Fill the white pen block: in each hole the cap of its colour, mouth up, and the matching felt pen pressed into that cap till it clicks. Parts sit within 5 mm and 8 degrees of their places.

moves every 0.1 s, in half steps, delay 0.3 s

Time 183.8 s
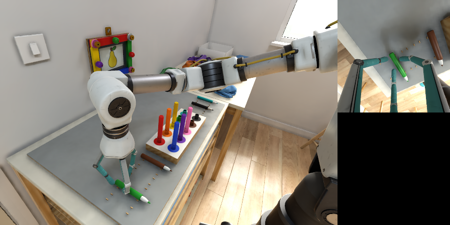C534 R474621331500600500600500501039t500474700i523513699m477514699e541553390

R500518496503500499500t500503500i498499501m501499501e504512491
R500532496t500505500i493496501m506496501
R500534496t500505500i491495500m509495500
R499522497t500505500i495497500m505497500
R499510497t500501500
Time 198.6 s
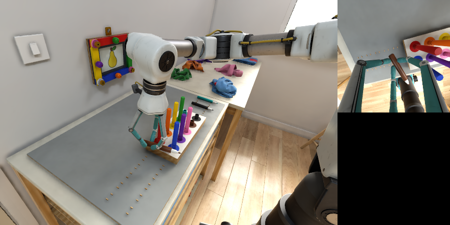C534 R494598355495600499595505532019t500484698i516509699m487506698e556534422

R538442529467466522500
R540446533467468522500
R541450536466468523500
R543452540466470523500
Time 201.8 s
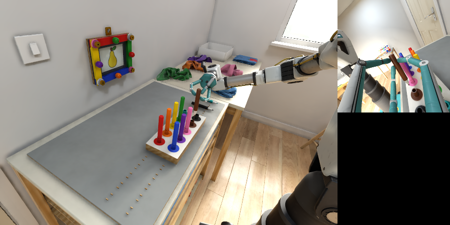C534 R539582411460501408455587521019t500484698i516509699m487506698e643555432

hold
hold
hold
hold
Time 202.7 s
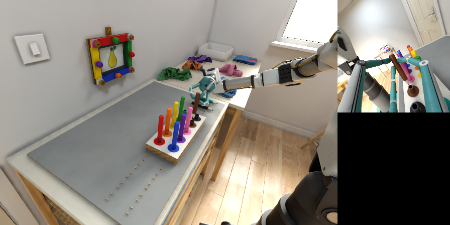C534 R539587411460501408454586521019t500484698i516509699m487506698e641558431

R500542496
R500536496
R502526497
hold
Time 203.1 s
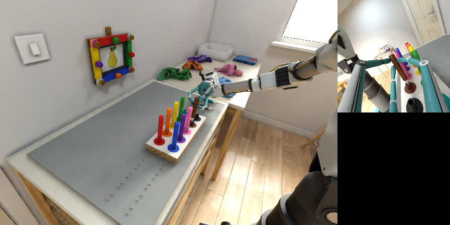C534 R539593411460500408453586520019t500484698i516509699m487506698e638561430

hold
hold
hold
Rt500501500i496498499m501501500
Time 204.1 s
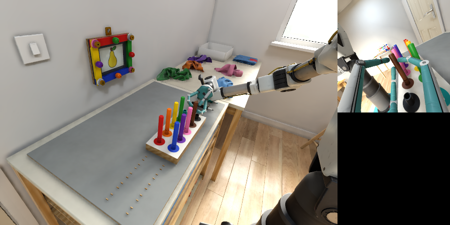C534 R539597411460500408453586520033t500476699i520511699m481511699e636563429

R510496525501508487500
R517498540505514477500
R521500552507518467500
R525502561511522462500
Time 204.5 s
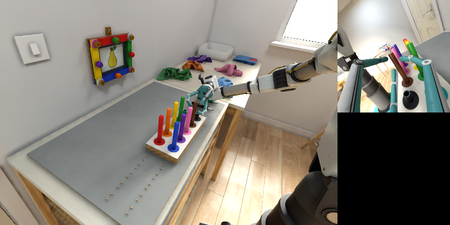C534 R540597414459502409456587521039t500474700i522513699m478513699e637562429

R525504568510524459500
R526506574513524458500
R527508577513524458500
R526508581514526457500
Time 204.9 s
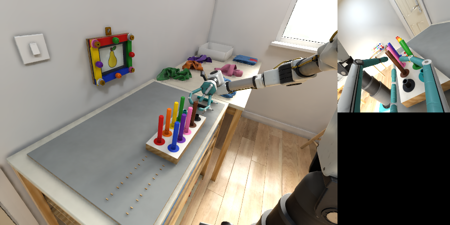C534 R542598424451514414476593529039t500474700i522513699m478513699e644554433

R526510581514526459500
R526510581514526459500
R525510578514526459500
R525510576517526459500
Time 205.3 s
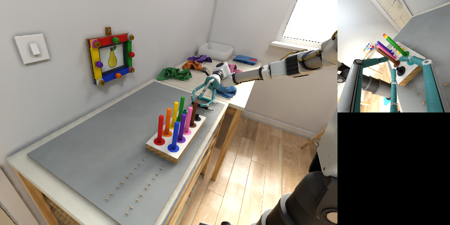C534 R546602437445532423502593537039t500474700i522513699m478513699e648545436

R524512573517526459500
R522510569517528459500
R521510566516528460500
R520510561518528461500
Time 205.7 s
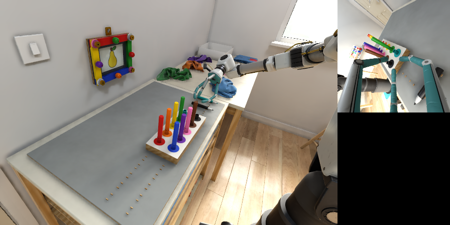C534 R550605451444551434528586543039t500474700i522513699m478513699e651537438

R518510557518528461500
R517510551518528461500
R514508548518528461500
R514508545518530461500
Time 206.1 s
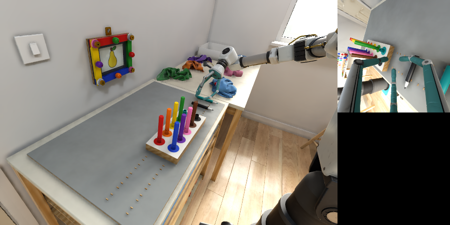C534 R553609462448568448552573544039t500474700i522513699m478513699e652530440

R513508542519530463500
R511508538519530463500
R510508535519530463500
R508506532518532464500
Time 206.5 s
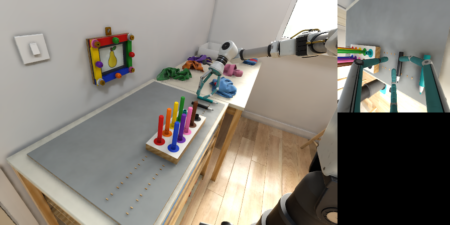C534 R556611471457582462573556540039t500474700i522513699m478513699e652526441

R508508529518532464500
R507508526518532464500
R506508523518532464500
R507508522517534466500
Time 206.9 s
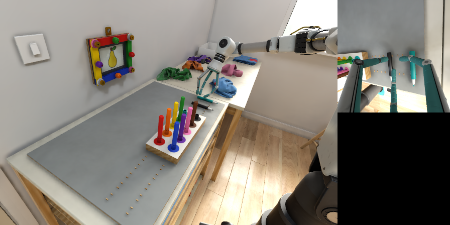C534 R558614478470593478588536531039t500474700i522513699m478513699e650524442

R507508519517534466500
R507508519518532469500
R505508515516530472500
R505506510512524477500
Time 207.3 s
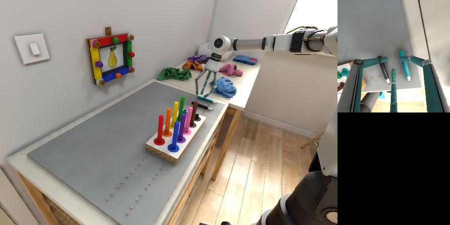C534 R560616483485598491597516516039t500474700i522513699m478513699e646526443

R506506506508516484500
R503508502
R503514499
R501514498501502498500
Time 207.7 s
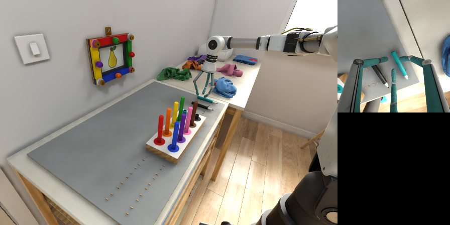C534 R562618486498600499600502503039t500474700i522513699m478513699e641528444

R501512498
R501506498
hold
hold
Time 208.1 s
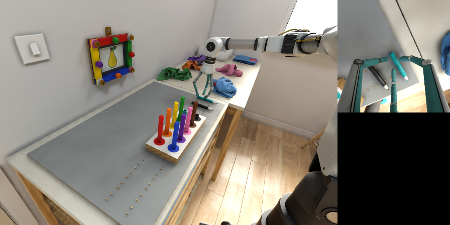C534 R562621486500600500600500501039t500474700i522513699m478513699e639529444

hold
R499516497t500503500i498499500m502499500
R499530497t500505500i493496500m507496500
R499532497t500505500i492495500m508495500
R499522497t500505500i496498500m504498500
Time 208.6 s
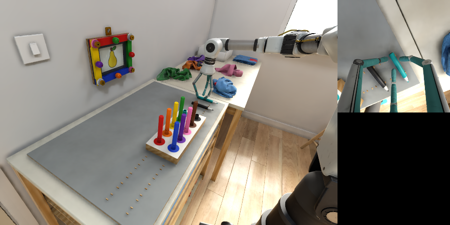C534 R562621486500600500600500501039t500474700i522513699m478513699e639530444

R499510497502500501500t500501500
Rt500504498i495497498m505498498
hold
R502498497500498500500t500504499i494496499
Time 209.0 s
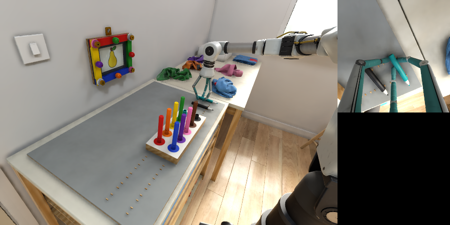C534 R562626486500600500600500501025t500480700i517510699m484509699e638531444

R499488494498494503500i495497499
R495476492496490509500
R492464487494482517500
R490456482491474525500
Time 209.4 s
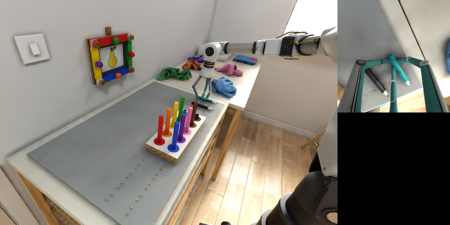C534 R562626486499600500600501501022t500482699i516509699m485507698e638531444

R487456475489468528500
R485458471488466533500
R483460467487466535500
R482460465486468536500
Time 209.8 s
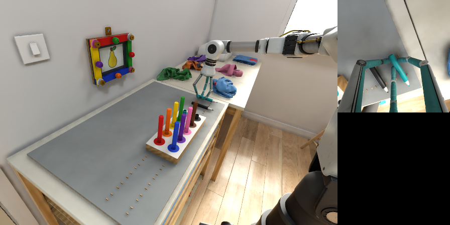C534 R560621484490599496599510511022t500483699i516509699m485507698e643528443

R481462464485468538500
R481464464485470538500
R477464461485470538500
R478464460485470538500
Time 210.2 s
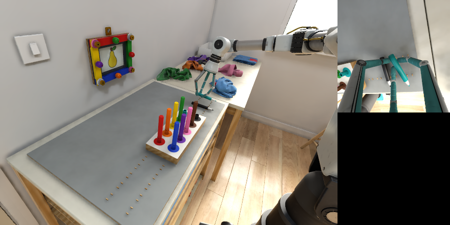C534 R556615479474595486592529528022t500483699i516509699m485507698e649524442

R477464459485472538500
R476464456484472540500
R476466456484474540500
R476466453484474542500e499518497
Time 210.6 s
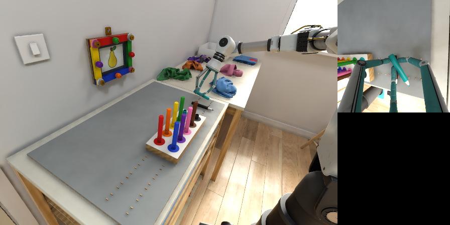C534 R552609472459587472578549539022t500483699i516509699m485507698e652523441

R474466452484476542500e497520498
R473466449484476542500
R472466448486478543500
R473468447486478543500
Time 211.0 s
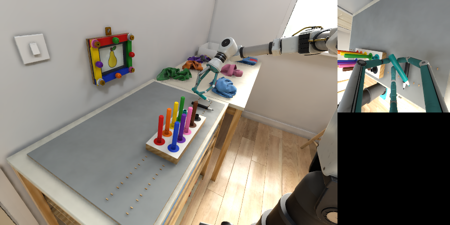C534 R547603464446573458559568544022t500483699i516509699m485507698e653524440

R474468445488478545500
R472468444488480545500
R473468442490480546500
R473468442490482546500
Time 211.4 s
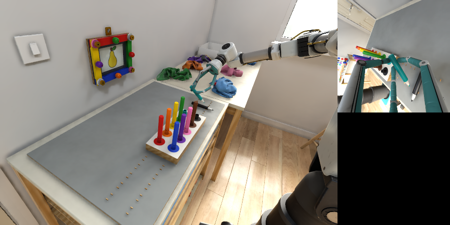C534 R542597456437556445535583544022t500483699i516509699m485507698e653529439

R474468440491484547500
R474470440491484547500
R477472440493486548500
R480474442495486549500
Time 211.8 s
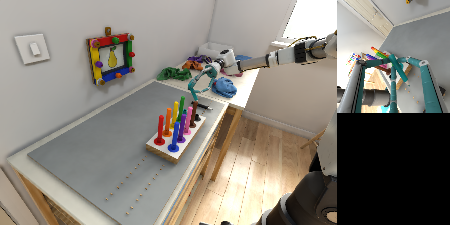C534 R537591446432536436509591541022t500483699i516509699m485507698e652536438

R485478445496488547500
R491482451497490541500
R496486462498492532500
R501490472499494523500
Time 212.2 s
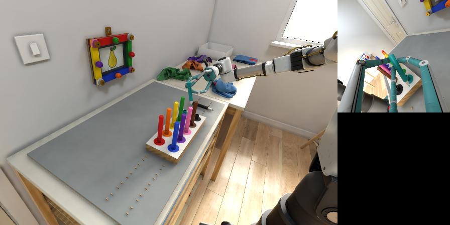C534 R533586437431515429482591537022t500483699i516509699m485507698e650546435

R502500482
R502508489
R502512494
R500512496
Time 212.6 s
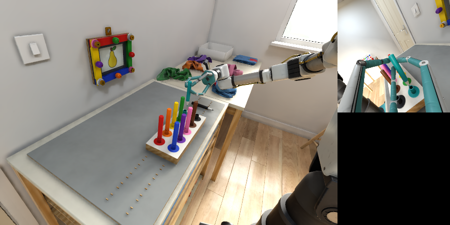C534 R532583431433502426465587535022t500483699i516509699m485507698e649551432

hold
hold
hold
hold
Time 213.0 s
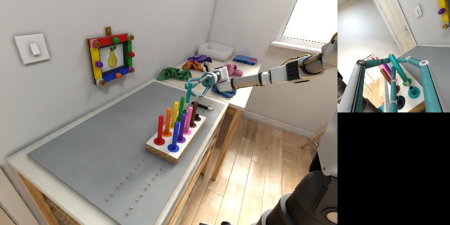C534 R533585430433501426463586535022t500483699i516509699m485507698e648553432

R498510499499500502500
R497520498497500505500
R497532498
R499536497
R499540497
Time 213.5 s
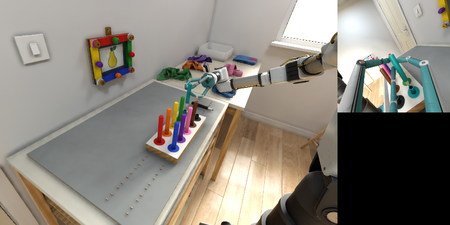C534 R532586430433501426463586535022t500483699i516509699m485507698e648553431

R502540497
R500534496
R500524496
R500512496
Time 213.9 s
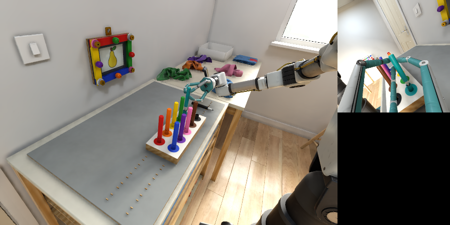C534 R532592431433498426461586533022t500483699i516509699m485507698e644559429

hold
R501500498m504500500
hold
Rm503501500
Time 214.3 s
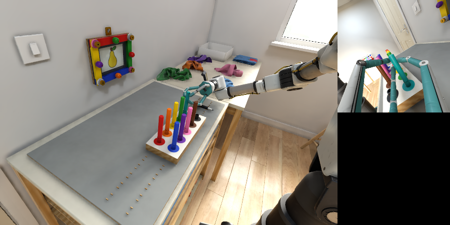C534 R532597430433498426461586533021t500483699i516509699m486507698e642561428

hold
Rt500501500i497499500m501501500
R501498498t500499500i500501500m500500499
R503498499i501501500m499501500
Rt500498500m498501500
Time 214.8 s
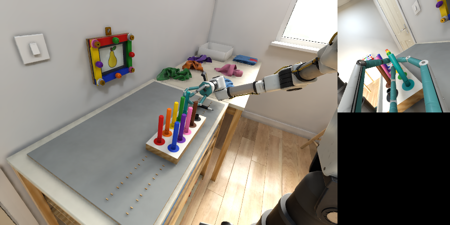C534 R532597431433499426461586533021t500483699i517508699m486506699e642561428

R504496500t500497500i502501500m497502501
R504496500t500497500i502501500m497502500
R507496507500502496500t500495500i504503500m494505500
R510496514499502490500t500495501
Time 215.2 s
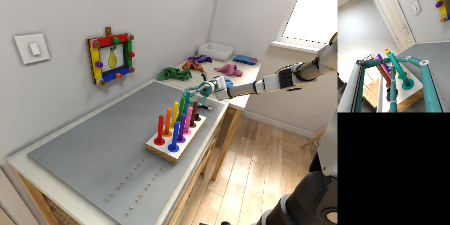C534 R532597431433499426461586533024t500481699i518509699m485507699e642561428

R512496522500506481500m496504501
R515498529501510469500i501501500e525454521
R515498531502512461500
R517500533503514454500
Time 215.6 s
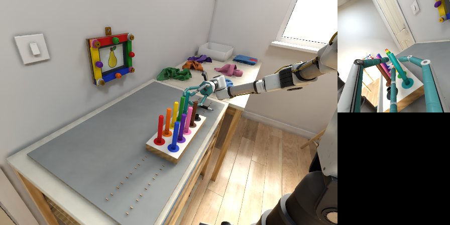C534 R533597433433501426464587533036t500475699i522512700m479512699e643559429

R517502533504516453500
R517504533507516452500
R517504533509518453500
R517504533509518453500
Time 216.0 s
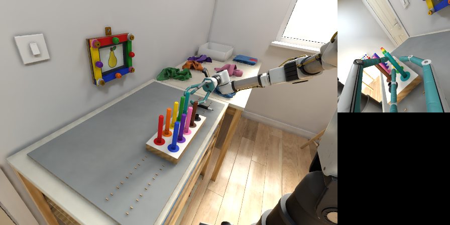C534 R535598438430516431485592536038t500475700i522512700m478513700e649549433

R517506533509518453500
R517508533510520454500
R516510534510520454500
R515510531512520455500
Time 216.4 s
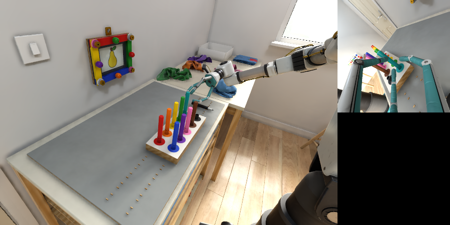C534 R538601445430537438513591540038t500475700i522513700m478513700e653537437

R515510531512520455500
R515512529514522457500
R513512528514524457500
R513512525514524457500
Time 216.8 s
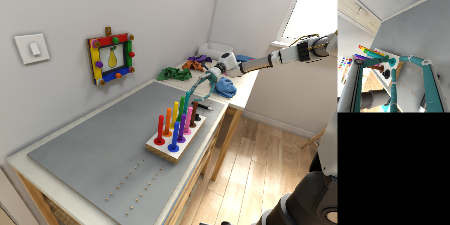C534 R541605451436557448539582542038t500475700i522513700m478513700e655528439

R513512525513524458500
R511512524514526459500
R510512521514526459500
R510512518516528460500
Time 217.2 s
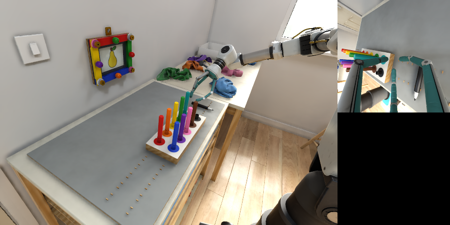C534 R543608456446574460562567541038t500475700i522513700m478513700e654523440

R509512515516528460500
R508512513516530460500
R508512513516530460500
R507510512515532462500
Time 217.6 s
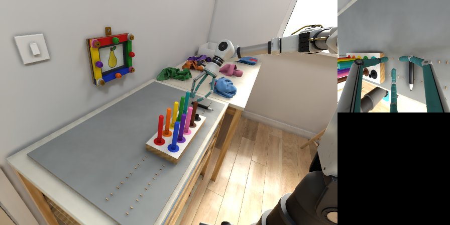C534 R546612461459587474581548535038t500475700i522513700m478513700e652523441

R507510512515532462500
R506512509515532462500
R506512506516532465500
R504510505513532468500
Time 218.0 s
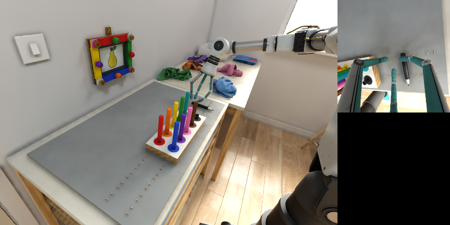C534 R548614464473595485592530525038t500475700i522513700m478513700e648524442

R505508503512528474500
R506506502508520481500
R506508499506512487500
R502512497
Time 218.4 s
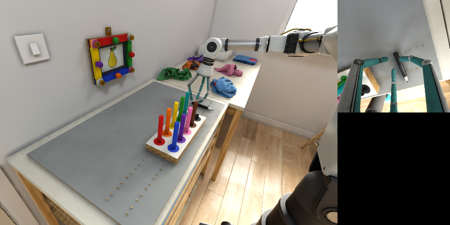C534 R550617466493600497599508508038t500475700i522513700m478513700e639529444

R500514496
R501514498
R501510498
hold
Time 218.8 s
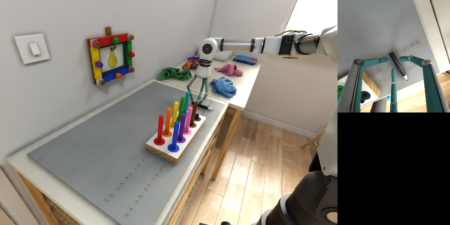C534 R551619467499600500600501501038t500475700i522513700m478513700e636531444

hold
hold
hold
R500514496t500505500i495498500m504497500
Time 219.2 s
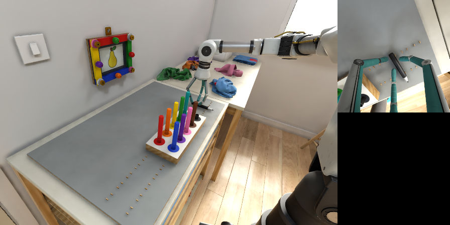C534 R551621467500600500600500501038t500475700i522513700m478513700e636531444

R499530494
R499532494t500506500i495498500m504497500
R498522496t500505500i496497500m505498500
R499510497t500501500i499499500m501500500
Rt500505498i494496498m506497498
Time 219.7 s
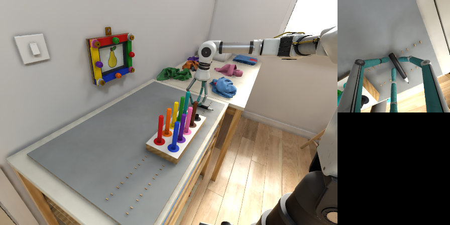C534 R551624467500600500600500501029t500479700i518511700m481510700e635533444

hold
R501500498
R498490499498496503500
R496482500495490508500
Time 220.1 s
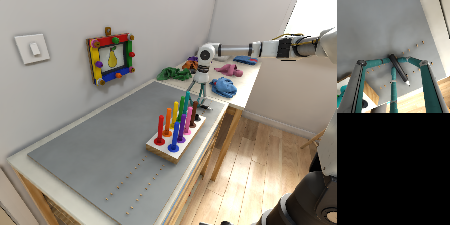C534 R551626466499600500600501501023t500483699i516510699m485508699e635533444

R496472500489482517500
R495466497484474525500t500502500
R496466495480470530500
R497468493478468534500
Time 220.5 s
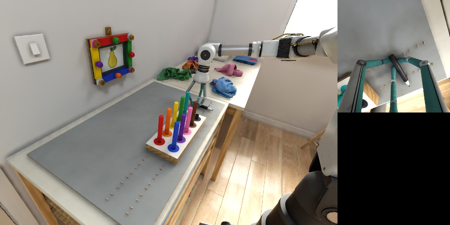C534 R550625467497600498600503504021t500484698i516510699m486507698e637533444

R498470492479468536500
R499472490478470538500
R499472487479470539500
R499472487479470539500
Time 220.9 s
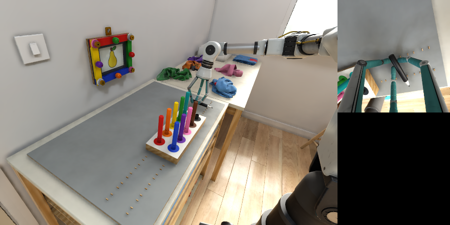C534 R548620465483598486596519518021t500484699i516510699m486507698e643530443

R498472484479472539500
R500472486479472539500
R500472481480474542500
R500474481480474542500
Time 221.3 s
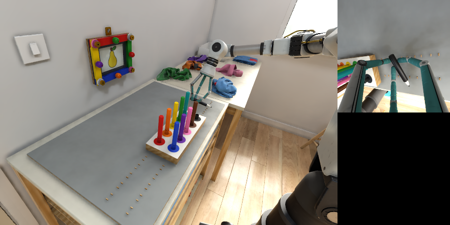C534 R547616462467590471586541530021t500484699i516510699m486507698e648528442

R501474477482474543500
R499472476482476543500
R500472471483476544500
R499470468482476546500
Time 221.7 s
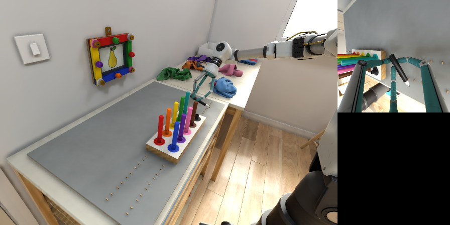C534 R546611459454577455569563536021t500484699i516510699m486507698e650531440

R500468467484478547500
R500466464485478545500
R500466460487480546500
R501464455488480547500e493538488
